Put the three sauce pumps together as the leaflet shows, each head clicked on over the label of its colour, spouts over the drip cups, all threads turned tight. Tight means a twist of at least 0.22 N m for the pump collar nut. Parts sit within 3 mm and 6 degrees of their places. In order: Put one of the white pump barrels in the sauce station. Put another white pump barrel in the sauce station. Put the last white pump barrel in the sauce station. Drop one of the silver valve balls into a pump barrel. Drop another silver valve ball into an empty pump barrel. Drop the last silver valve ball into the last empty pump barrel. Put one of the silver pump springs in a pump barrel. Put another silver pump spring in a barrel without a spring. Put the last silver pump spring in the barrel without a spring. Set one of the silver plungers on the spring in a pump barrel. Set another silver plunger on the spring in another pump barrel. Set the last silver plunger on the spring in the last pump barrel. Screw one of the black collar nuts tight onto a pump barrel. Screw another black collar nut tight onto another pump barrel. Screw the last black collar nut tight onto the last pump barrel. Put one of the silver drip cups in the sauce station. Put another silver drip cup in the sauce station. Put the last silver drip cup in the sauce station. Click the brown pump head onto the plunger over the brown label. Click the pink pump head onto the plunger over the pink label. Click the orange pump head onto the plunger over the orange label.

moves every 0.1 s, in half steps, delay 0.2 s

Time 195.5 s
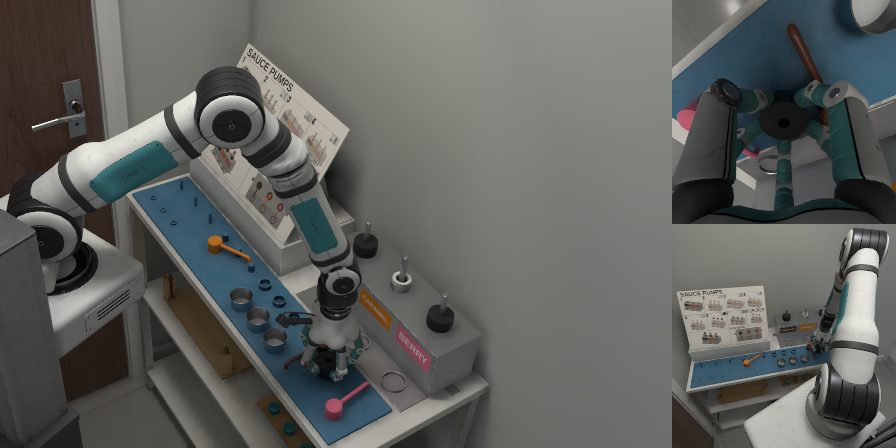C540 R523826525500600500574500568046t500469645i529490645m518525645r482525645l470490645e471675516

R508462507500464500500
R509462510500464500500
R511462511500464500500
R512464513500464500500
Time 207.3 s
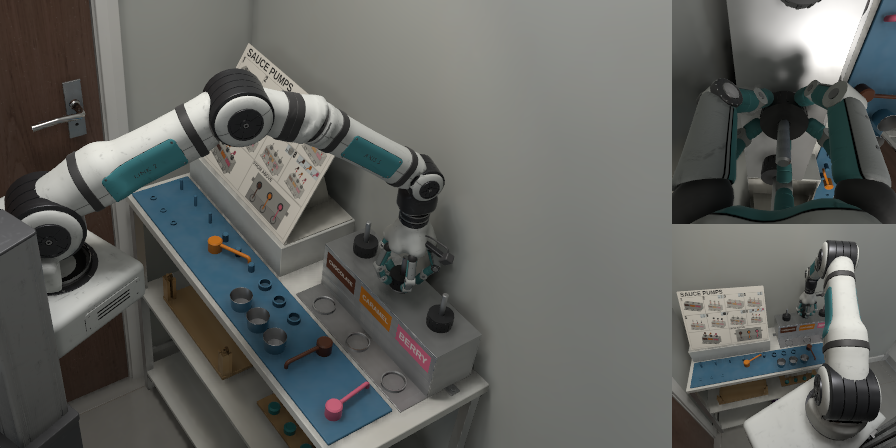C540 R559799560500600500408500540048t500469646i530490646m519526646r481526646l470490646e475686530

R498496499500602500500i488505495m492491496
R498496499500602500500
R500496500500600500500
R500496500500600500500
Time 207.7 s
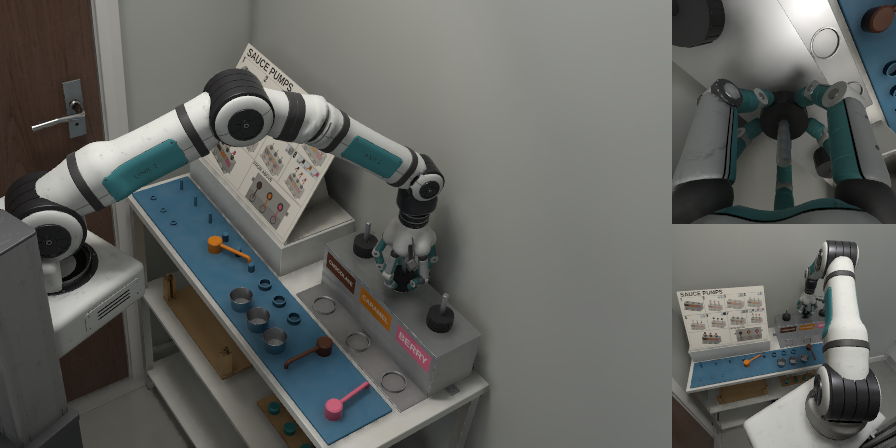C540 R559799560500600500472500596047t500469646i530490646m519525646r482526646l470490646e475686530

R498496499500600500500
R500496500500600500500
R500496500501602498500
R498496499501602498500
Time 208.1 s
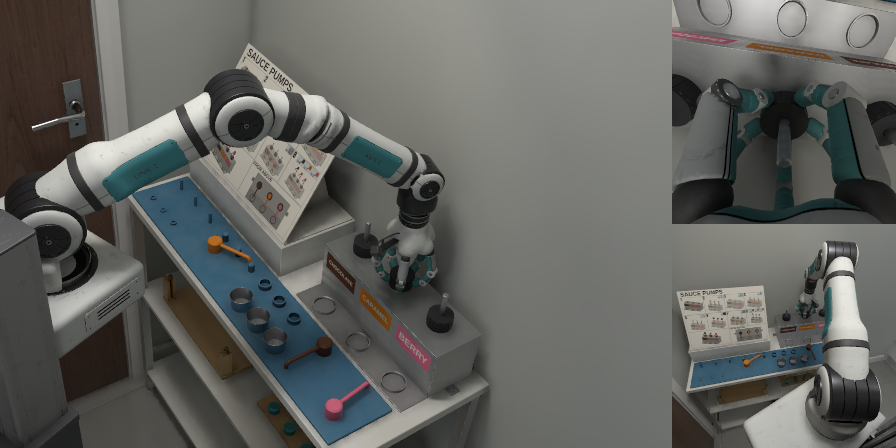C540 R559799560499600500546500589047t500469646i530490646m519525646r482526646l470490646e475687530

R498496499500600500500
R500496500500600500500
R500496500500600500500m491492495l512503495
R499496497501600498500
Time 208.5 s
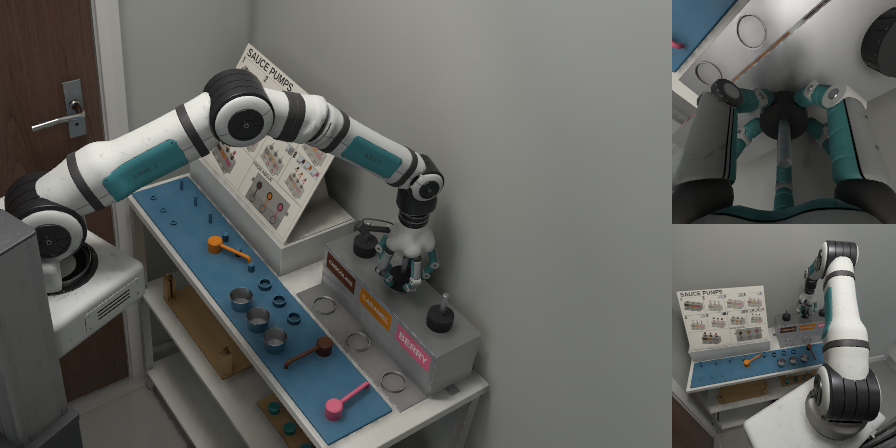C540 R559799561500600500591500540047t500469646i530490646m519525646r482526646l470490646e475687530

R499496497501600498500m492493496r506491496
R499496497500600500500t500504499i494502498m496496498r503496498l506502498
R499496497500602500500t500499500i500499500m501500500r501500500l500501500
R498496499500578500500i501500500r500501500l499500500
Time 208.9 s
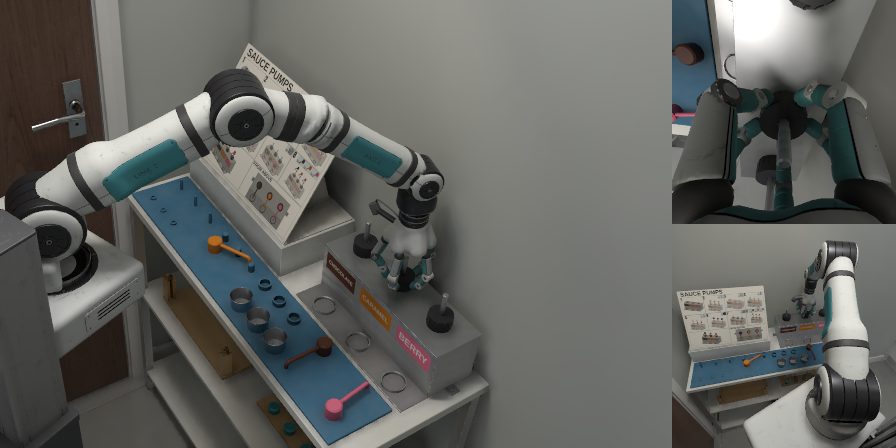C540 R559799561500600500594500466047t500469646i530490646m518525646r481525646l470489646e475687530

R498496499501536498500i501500500m501501500r500501500
Rt500499500m500501500r499501500l499500500
R498498499500500500500t500499500i502500500m501502500l499499500
R498498499t500498500i503499500m501502500r498502500l498499500
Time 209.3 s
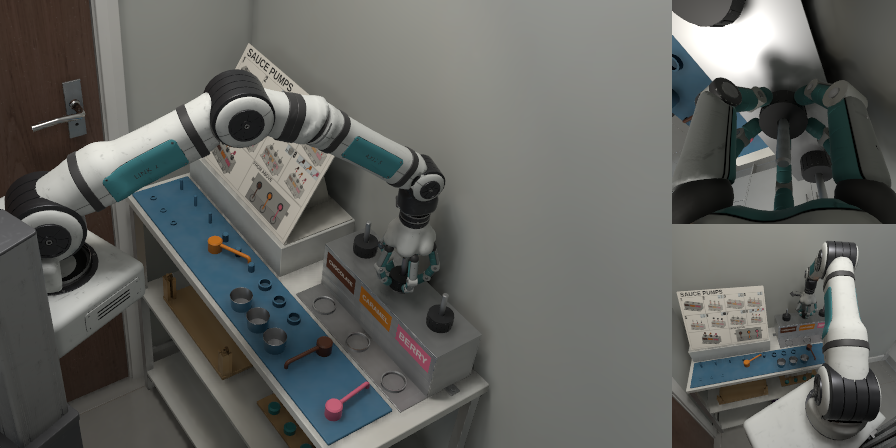C540 R559799560500600500569500428051t500466646i531489647m520526646r481527646l468489646e475686530

hold
R496498498500478500500i501500500
R496498498500436500500t500499500i502500500m501502500r499501500l499500500
R498498499500408500500t500499500r499501500l499500500
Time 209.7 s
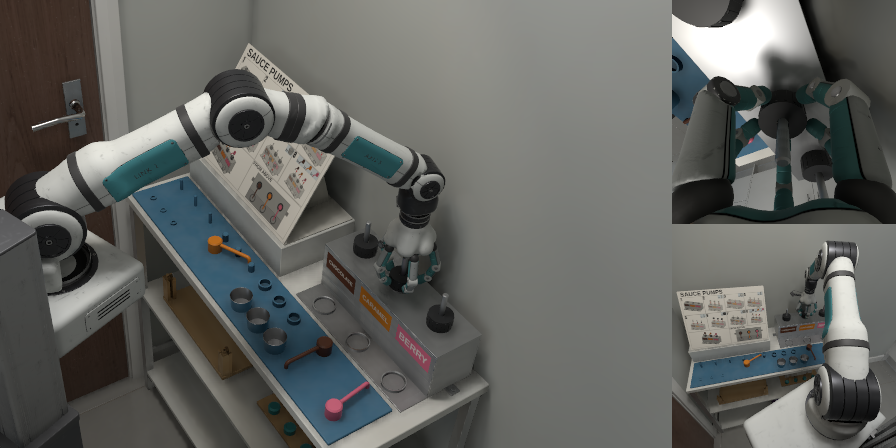C540 R559799560500600500571500430055t500465646i534489647m521528646r479529646l466488646e475687530

R498498499500400500500t500499500l499500500
R498498499500400500500t500499500l499500500
R498498499500400500500r500501500
R496498498500400500500
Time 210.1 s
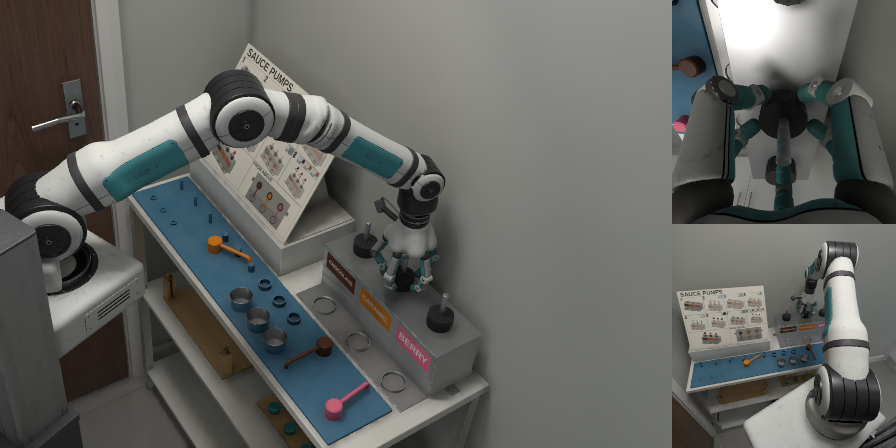C540 R559799560500600500600500490057t500464646i535489647m522529646r478530646l465488646e475687530

R496498500500400500500
R497496501501400498500
R498496499501400498500
R498498499500400500500
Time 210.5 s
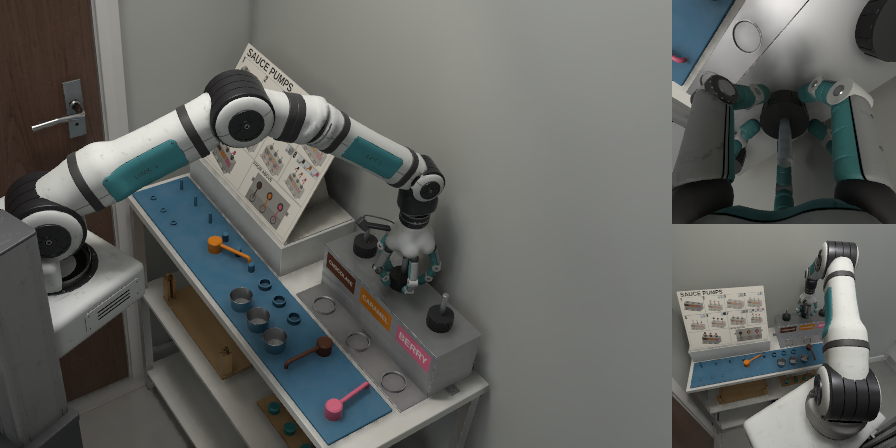C540 R559799561500600500578500562058t500463646i535489647m522530646r478530646l465488647e475687530

R498498499500400500500
R498498499498400499500
R498498499498400499500
R496498498500400500500
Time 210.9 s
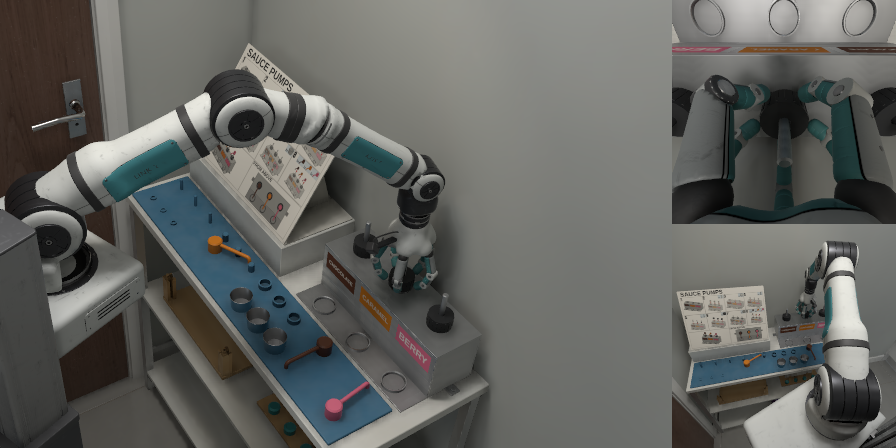C540 R559799560500600500513500599058t500463646i535489647m522530646r478530646l465488647e475687530

R496496498500400500500
R498496499500400500500
R498498499500400500500
R498498499500400500500m500501500
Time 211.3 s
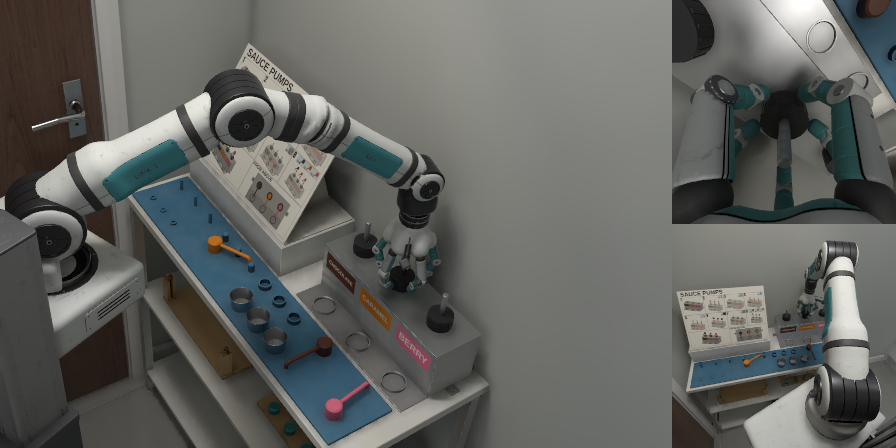C540 R559799560500600500441500581058t500463646i535489647m522530646r478530646l465488647e475687530

R498498499500400500500t500503500i496501500m498498500r502497500l503501500
R498498499501398498500t500504500i495501500m498497500r502496500l505502500
R498498499501422498500t500504500r502496500
R496496498500464500500t500504500i496501500m498497500r502496500l505502500
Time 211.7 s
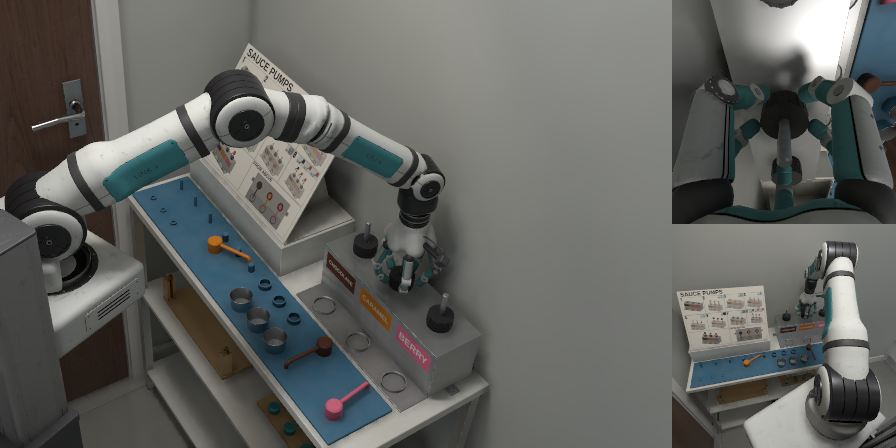C540 R559799560500600500401500516056t500464646i534489647m521529646r479529646l466489647e475687530

R498498499500514500500t500504500i497501500m498497500r503497500
R498498499500564500500t500499500i499500500m500500501r501500500l501501500
R498498499500592500500t500503498i494502497m497496498r504495497l506502497
R498498499500600500500t500506497i488504495m493492496r506490495l511503495
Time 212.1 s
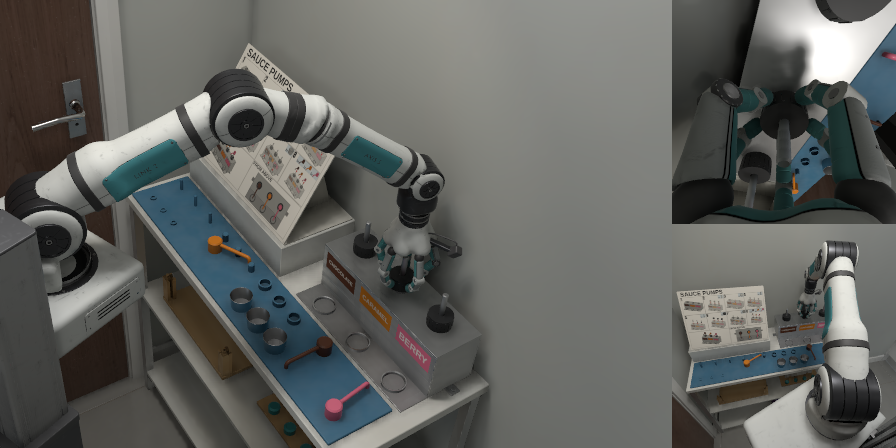C540 R559799560500600500400500504050t500468647i531490647m520527647r481527647l469490647e475687530

R498498499500600500500t500509496i486505493m491489494r508488494l514504493
R498498499500600500500t500508497i486505494m492490495l513504494
R498496499501602498500l513504495
R498496499501602498500
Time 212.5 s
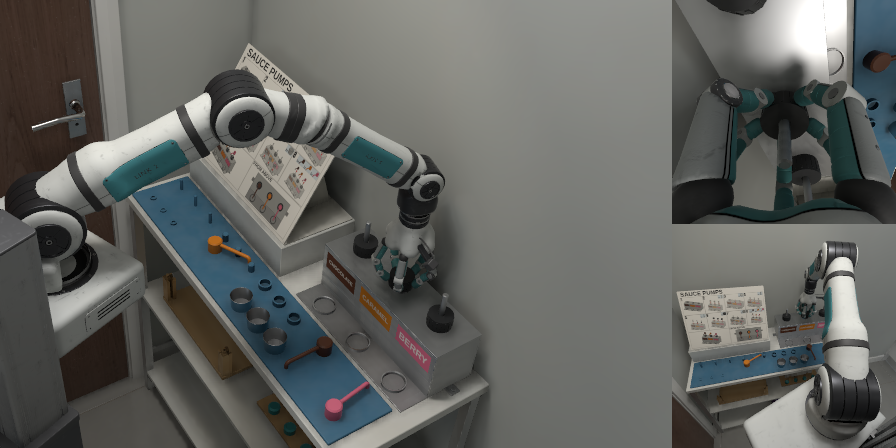C540 R559799560500600500430500572047t500469645i530490646m519526646r482526646l471491646e475687530

R498496499500600500500
R498496499500600500500
R498496499500600500500
R498496499500600500500
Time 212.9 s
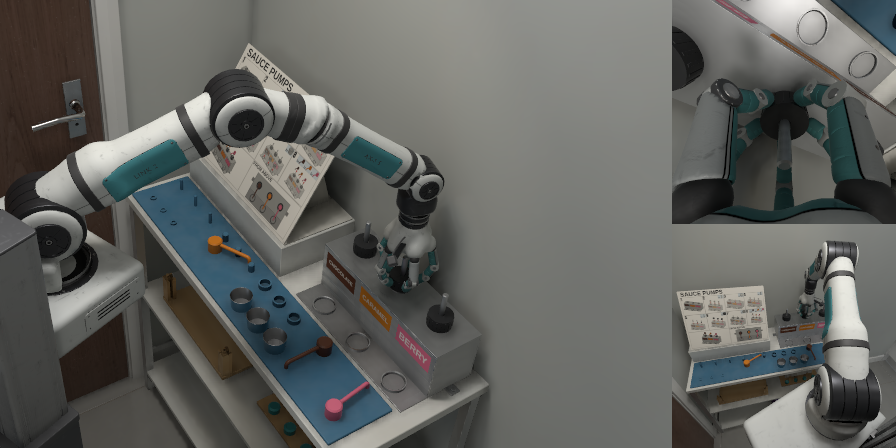C540 R559799560500600500510500600047t500469645i530489646m520526646r482526646l471491646e475687530

R500496500501600498500
R500496500501602498500
R500496500500602500500
R500496500500600500500
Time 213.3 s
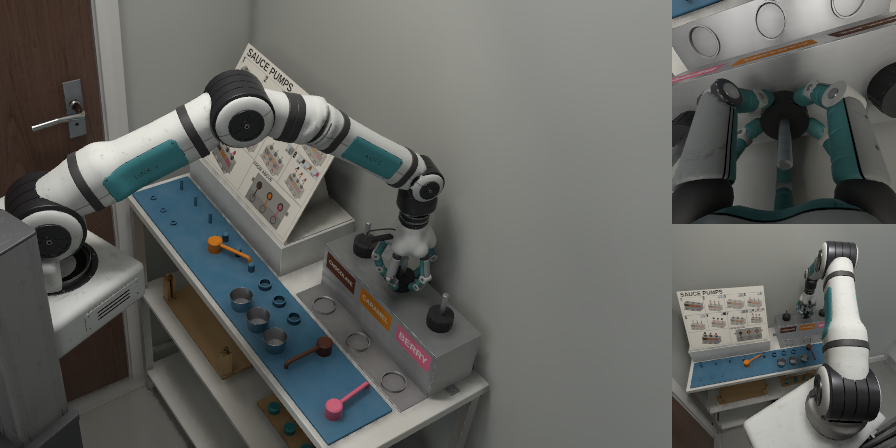C540 R559799560500600500569500572047t500469645i530489646m520525646r482526646l471491646e475687530

R500496500501600498500
R500496500501600498500
R500496500501600498500i488506495m493492496r507491496
R500496500501600498500t500504499i494503498m497496498r503495498l506502498
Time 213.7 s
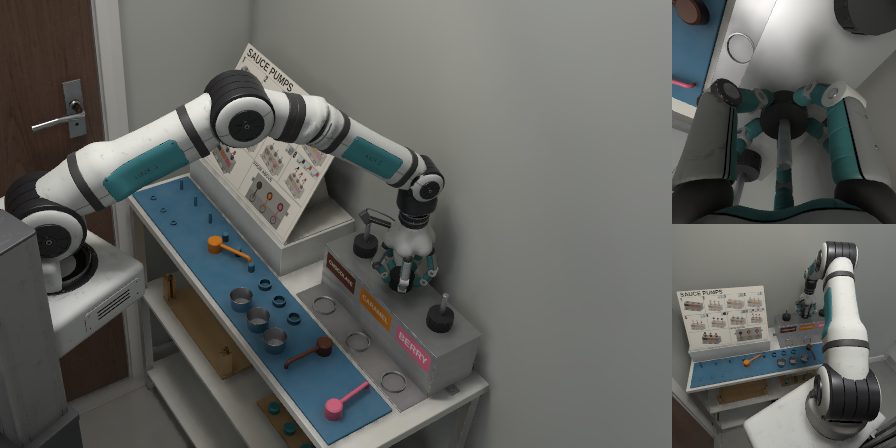C540 R559800560500600500600500494047t500469645i529489646m519525646r481525646l470491646e475687530

R500496500500600500500t500499500i500499500m501500500r501500500l501500500
R501496498500578500500i501500500r500501500l499500500
R499496497501538498500t500499500i501500500m501501500
R498498499r499501500
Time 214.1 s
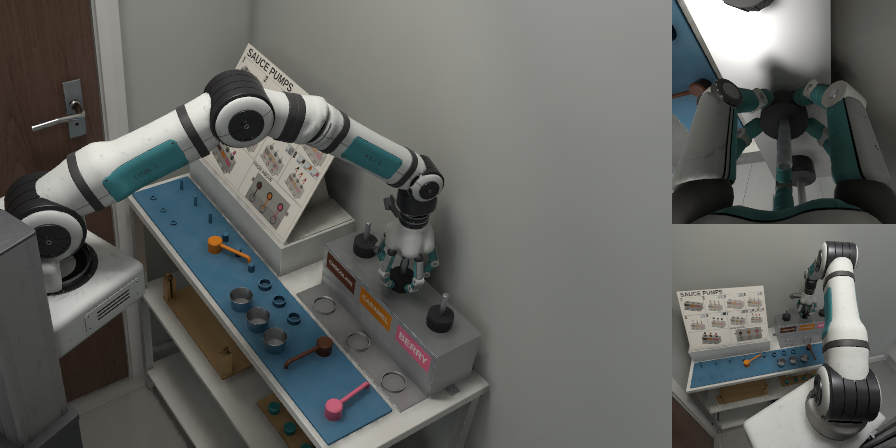C540 R559799560499600500572500431050t500467646i530488646m520526646r481526646l469490647e475687530

Rt500499500i501500500m501502500l499499500
R498498499t500498500i503499500m501502500r498502500l498499500
R498498499500476500500t500498499l498499499
R498498499500436500500i502500500
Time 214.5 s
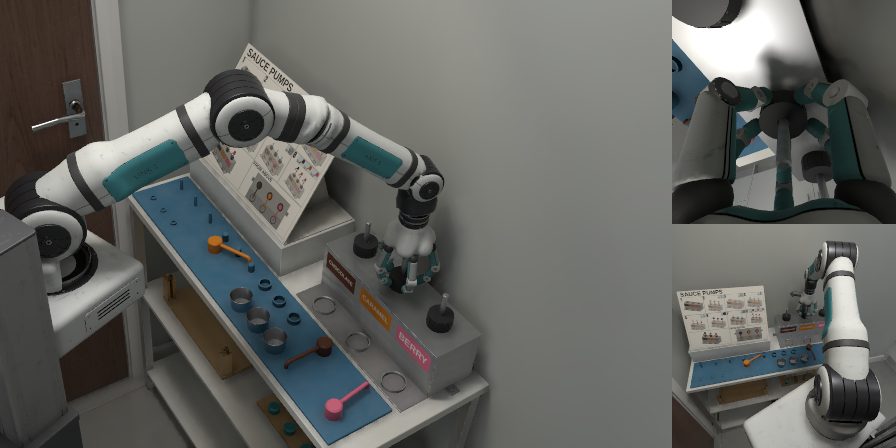C540 R559799560500600500569500428053t500466646i532488646m521527646r480528646l467490647e475687530

R496498498500410500500t500499500i502500500m500501500l498499500
R496498498500400500500t500499501m500502500r499501500
R498498499500400500500t500499501
R498498499500400500500t500499501m501502501
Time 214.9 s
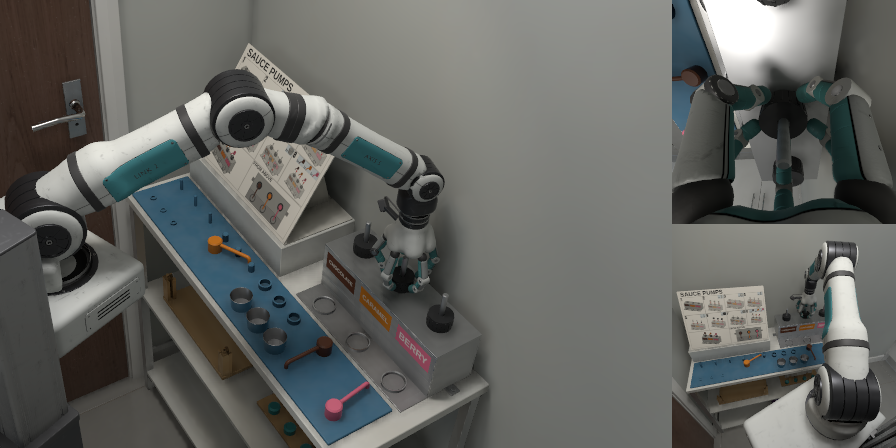C540 R559799560500600500600500490056t500464646i535488647m521529646r479529646l465489646e475687530

R498498499500400500500
R498496499500400500500i501501500r500501500
R496498498500400500500
R496498498500400500500
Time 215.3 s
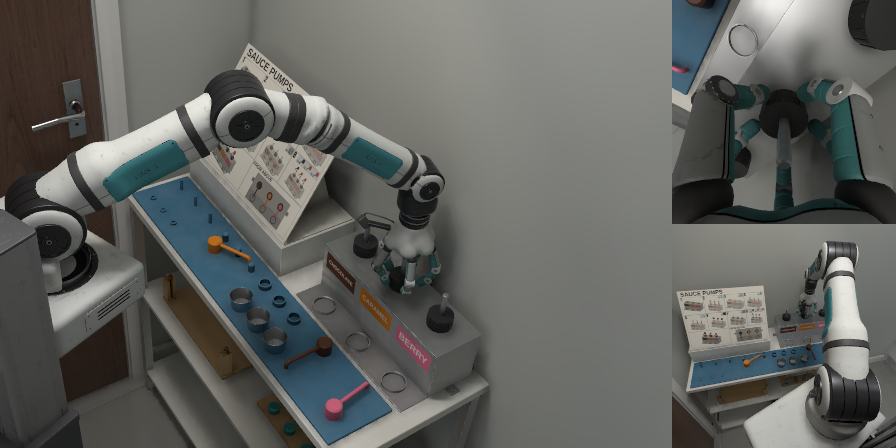C540 R559799560500600500584500554058t500463647i535488647m522530647r478530646l465489647e475687530

R498498499500400500500
R498498499500398500500
R498498499501398498500
R498496499501400498500
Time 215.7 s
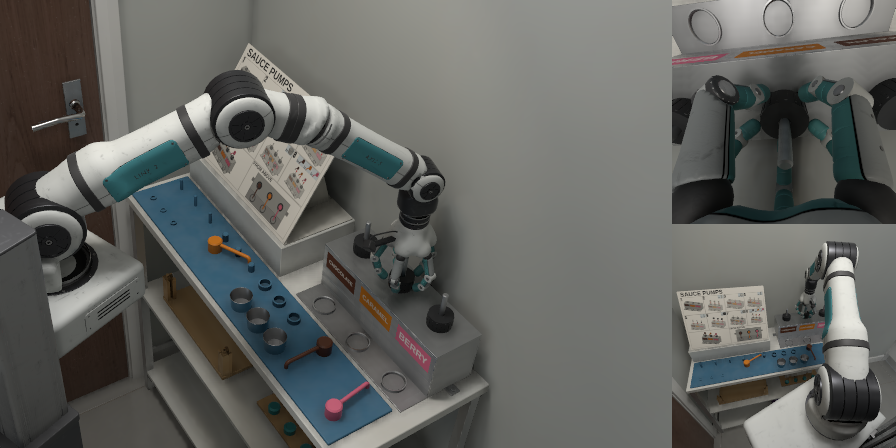C540 R559800560499600500522500597059t500463647i536489647m522531647r478530646l465489647e475687530

R498496499498400499500
R498498499498400499500
R496498500500400500500
R496498498500400500500
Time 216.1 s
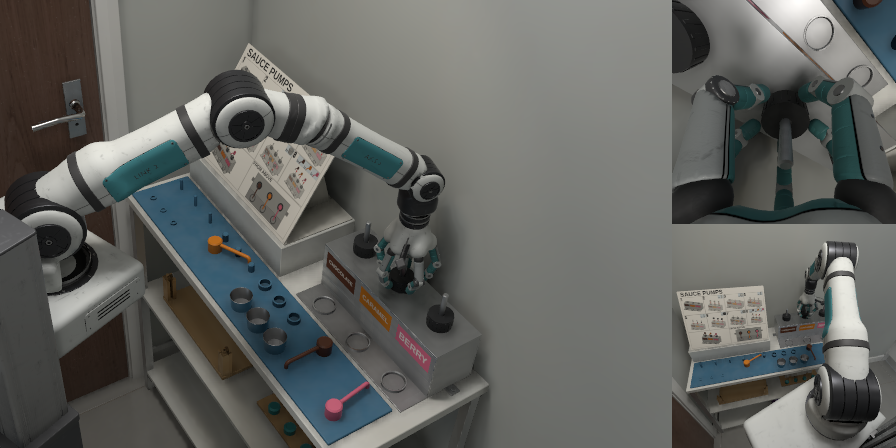C540 R559799560500600500448500586059t500463647i536489647m522531647r478530646l465489647e475687530

R498498499500400500500m499499500
R498498499500400500500t500504500i496501500m497497500r502497500l504501500
R498496499500400500500t500505500i495501500m497496500r502496500l505502500
R498496499501422498500t500505500m497496500r502496500
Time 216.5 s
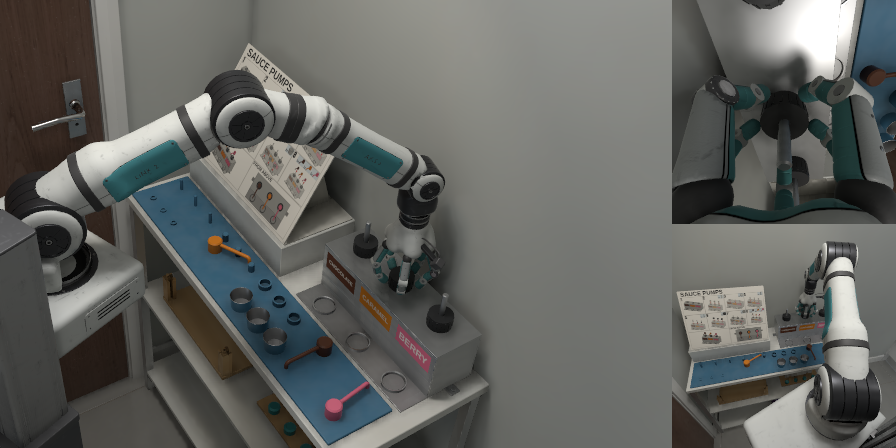C540 R559800560500600500403500526058t500464647i535489647m522530647r478530646l465489647e475687530

R498498499501464498500t500504500i495501500m497496500r502496500l504501500
R496498498500514500500t500501499i498501499m499498499r501499499l502501499
R498498499500564500500t500505498i494502497m496494497r504495497l507502497
R498498499500592500500t500508496i489504495m493490495r507491495l512504495
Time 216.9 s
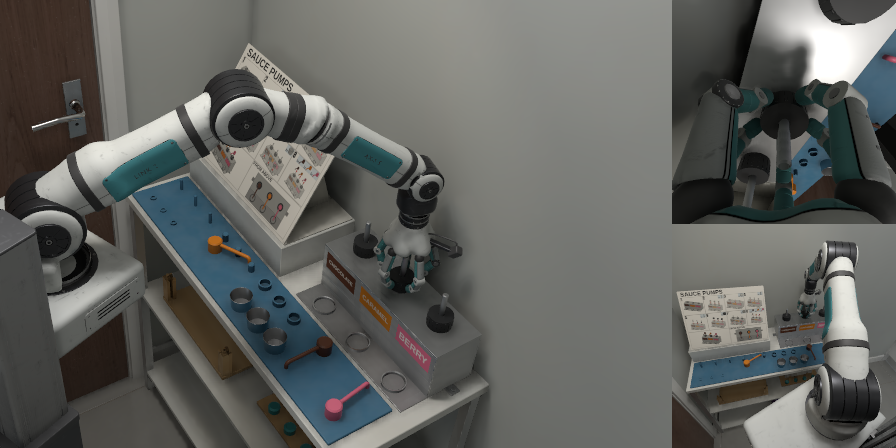C540 R559799560500600500400500504050t500468647i531490647m520527647r480527646l469490647e475687530

R498498499500600500500t500510496i487505494m491488494r508489495l513504494
R498496499500602500500l513504495
R498496499500602500500t500508497i488505495r507490496
R498496499501600498500l512503495
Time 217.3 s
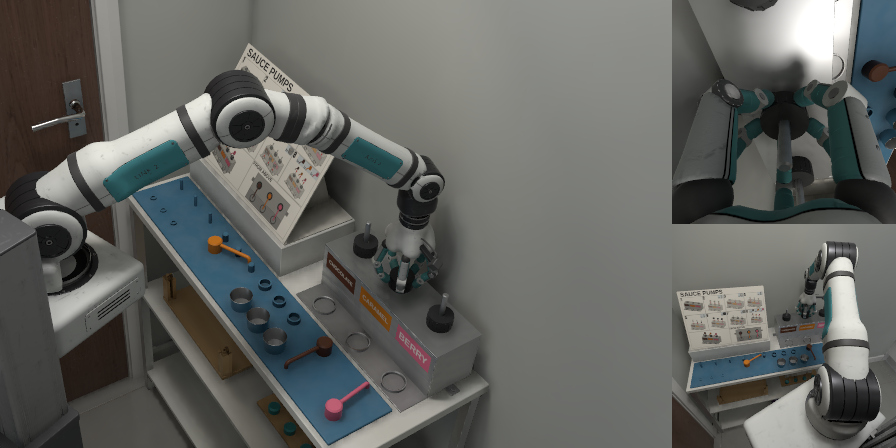C540 R559800560500600500431500572047t500469646i530490646m519526646r481526645l471491646e475687530

R498496499501600498500r506490496
R497496501500600500500
R497496501500600500500
R498496499500600500500
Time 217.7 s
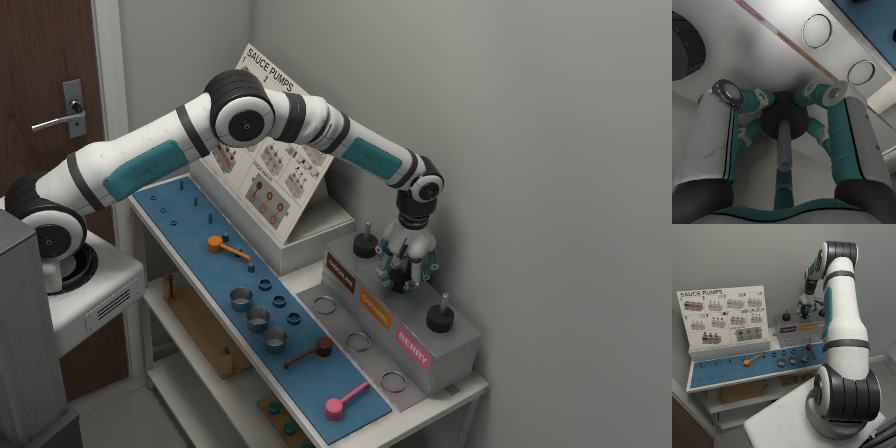C540 R559800560500600500500500600047t500469646i530490646m519526646r481526646l471490646e475687530

R498496499500600500500m490490495
R500496500501602498500
R500496500501602498500
R500496500500600500500
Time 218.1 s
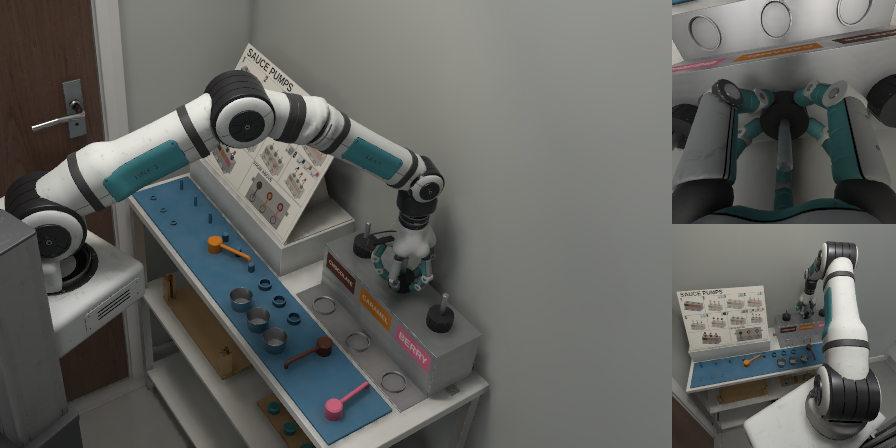C540 R559800560500600500563500578047t500469646i530490646m519526646r481525646l471490646e475687530

R500496500500600500500
R500496500501600498500
R500496500501600498500i489506496m491490495
R501496498500600500500i490506496m492491495
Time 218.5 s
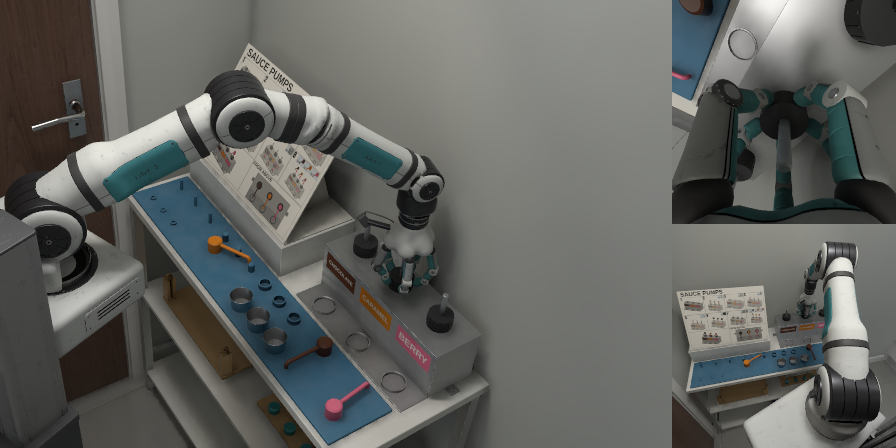C540 R559800561500600500599500513047t500469646i529490646m518525646r481525646l470490646e475687530

R501496498500600500500t500504498i495503498m496496498r503496498l506502498
R499496497501602498500t500499500i500499500m500499500r501500500l501500500
R499496497501578498500i501500500m501500500r500501500l499500500
R498496499500536500500i501500500m501501500r500501500
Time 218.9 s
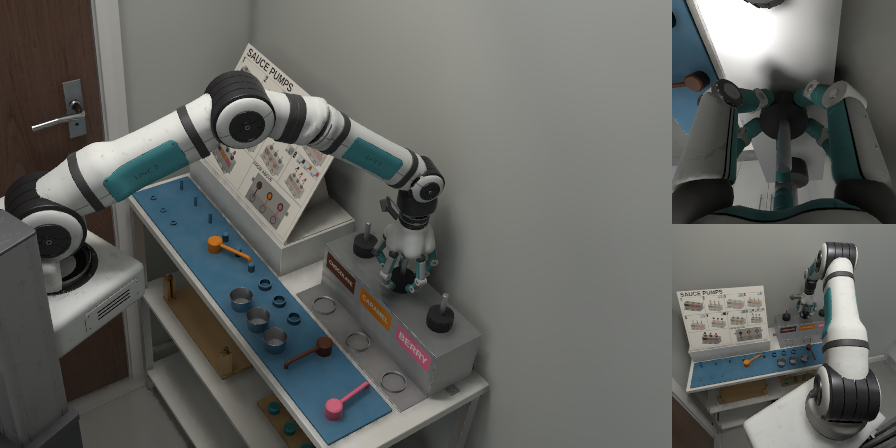C540 R559800561500600500575500434049t500467646i530489646m519526647r480526646l469489646e475687530

R498498499t500499500r499501500l499500500
Ri501500500m500502500r499501500
Rt500497500i503499500m501503500r498502500l498499500
R498498499500478500500l497499500
R498498499500436500500r499501500l498499500
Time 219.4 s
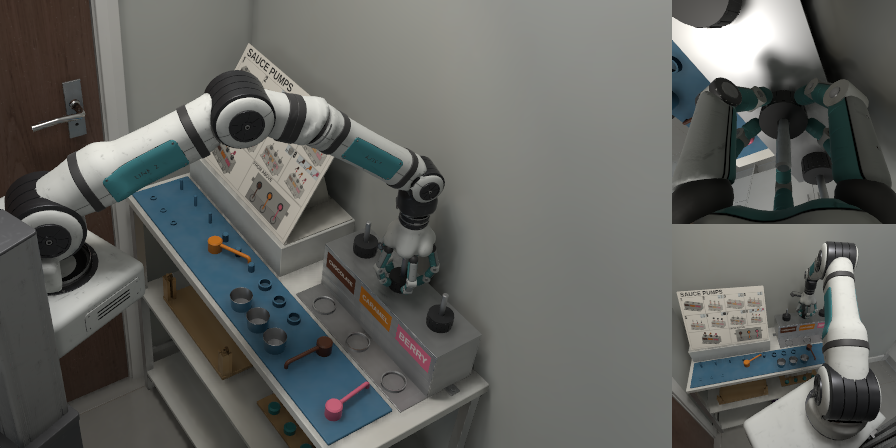C540 R559800560500600500570500428053t500466646i532489646m520528647r479527646l468489647e475687530

R496498498500408500500t500499500m501501500r500501500
R496498498500400500500t500499500i501500500m501501500r500501500l499500500
R498498499500400500500i501500500m501501500
R498498499500400500500t500499500i502500500r500501500
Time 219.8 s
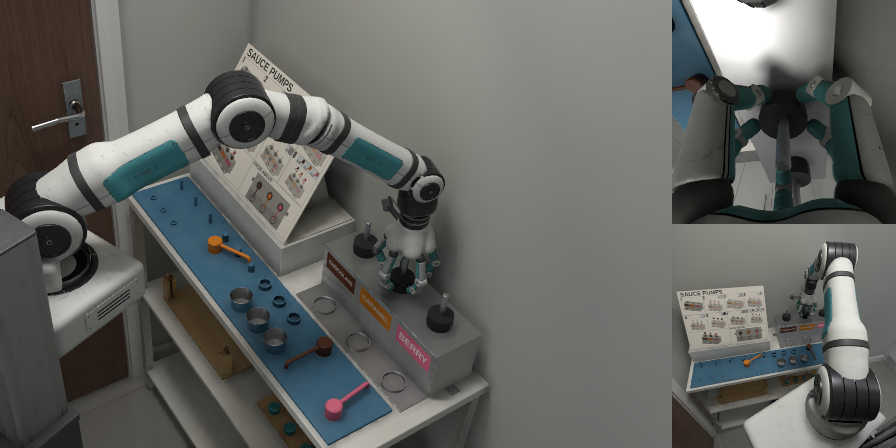C540 R559800560500600500596500471056t500464646i534488646m521529647r478529646l466488647e475687530

R498498499500400500500l499500500
R498496499500400500500
R498496499500400500500
R498498499500400500500
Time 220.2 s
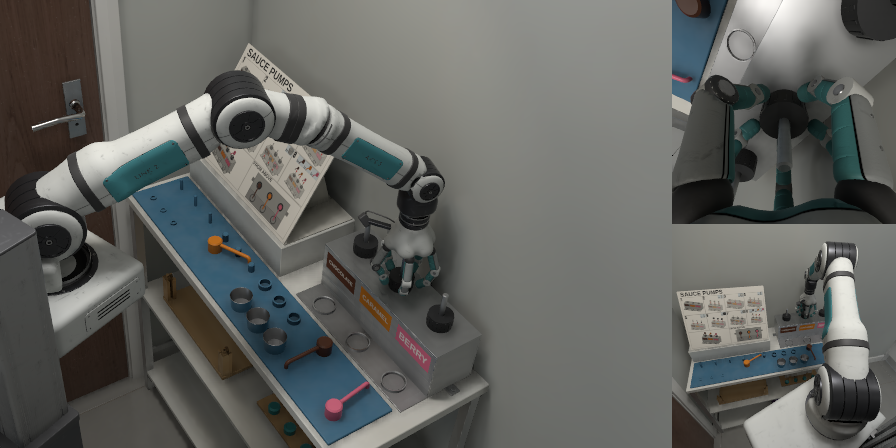C540 R559800560500600500584500554058t500463646i536488646m522530647r478530646l465488647e475687530

R498498499500400500500
R496498498500400500500
R496498498501400498500
R497498501501400498500
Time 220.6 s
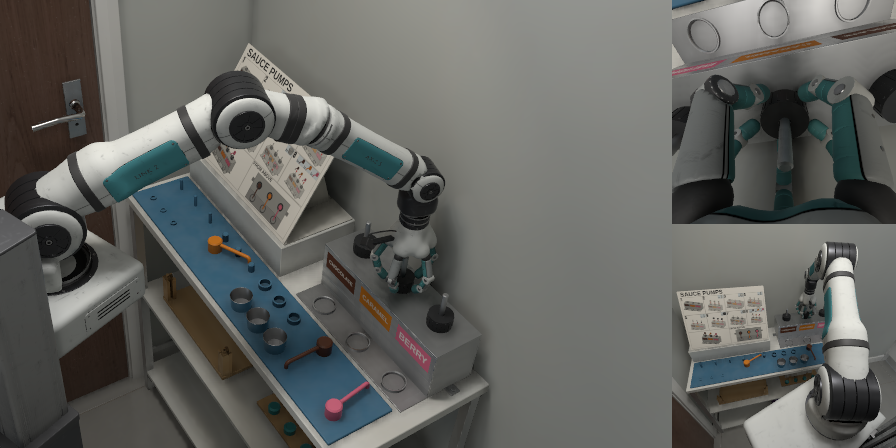C540 R559800560500600500523500597058t500463646i536488646m522530647r478530646l464488647e475687530

R498496499500400500500
R498496499500400500500
R498498499500400500500
R498498499500400500500
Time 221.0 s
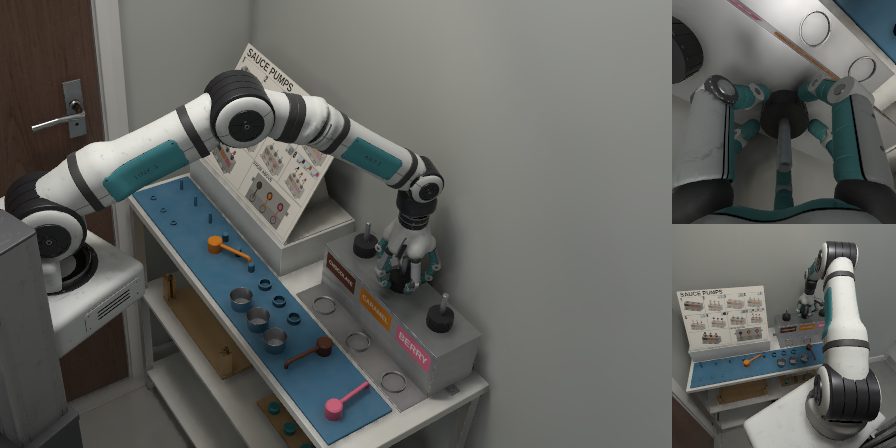C540 R559800560500600500457500590058t500463646i536488646m522530647r478530646l464488647e475687530

R498498499500400500500
R496498498500400500500t500503500i497501500m498497500r502498500l504501500
R496498498501400498500t500504500i496502500m497496500r502497500l505502500
R498498499501422498500t500504500
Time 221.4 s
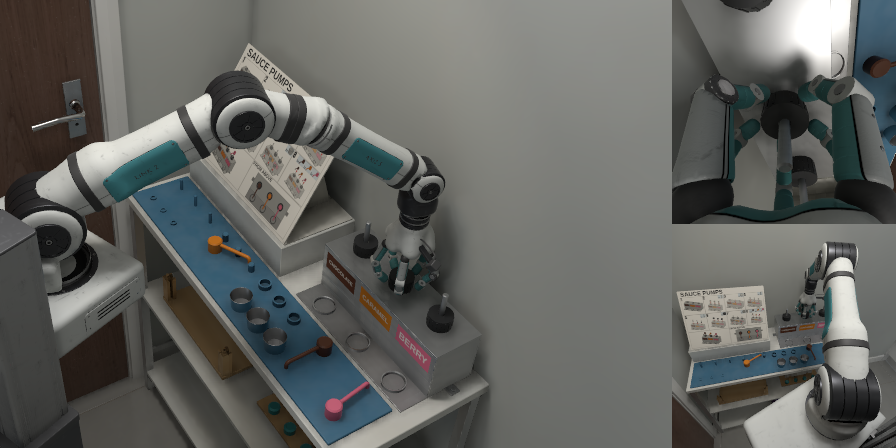C540 R559800560500600500406500535058t500463646i536488646m522530647r478530646l464488647e475687530

R498496499500462500500t500504500i496502500m497496500r502497500l505502500
R498498499500514500500t500504500i496501500r502497500
R498498499500564500500t500501500i498501500m498497499r502498500l503501499
R498498499500592500500t500504498i494502497m495493496r504494497l508502496
